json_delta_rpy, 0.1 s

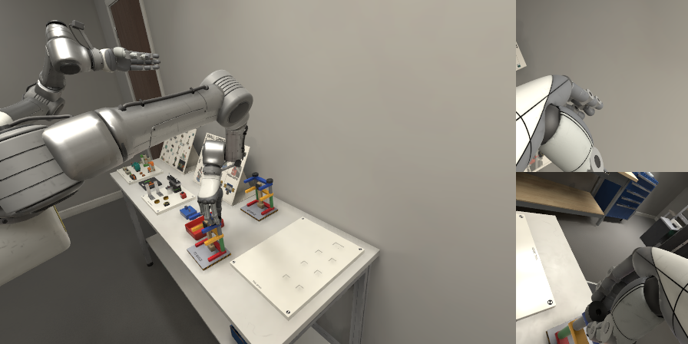R 525 -107 169, 0 0 -100, -92 -38 0, 24, tips 15 29 135, 26 70 136, 7 69 136, -11 44 71. L 582 134 694, 66 -75 -11, -74 -67 12, 104, tips 9 10 133, 25 -112 135, 7 -113 135, -11 -113 131. Base. Camera 8 -705 684, 72 55 -42, 57 -81 -9

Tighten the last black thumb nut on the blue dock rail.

{"right": {"position": {"x": 0.4, "y": 0.1, "z": 0.2}, "rotation": {"roll": 0.0, "pitch": 0.0, "yaw": -1.3}, "grip": 0.07, "thumb": {"thumb_x": 0.5, "thumb_y": 1.7, "thumb_z": -0.5}, "index": {"index_x": -0.4, "index_y": -1.0, "index_z": -0.5}, "middle": {"middle_x": 0.0, "middle_y": -1.0, "middle_z": -0.4}, "ring": {"ring_x": 0.0, "ring_y": 0.0, "ring_z": -1.5}}}
